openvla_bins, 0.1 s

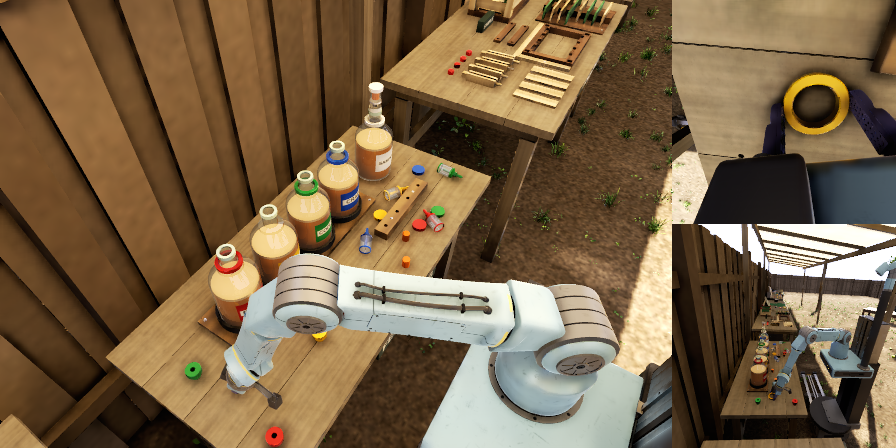R -231 380 1063, -29 56 77, 30 -71 63, 63. Base. Camera 1050, -3 -67 -74

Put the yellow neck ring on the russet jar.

128 124 123 128 128 128 187 128 128 128
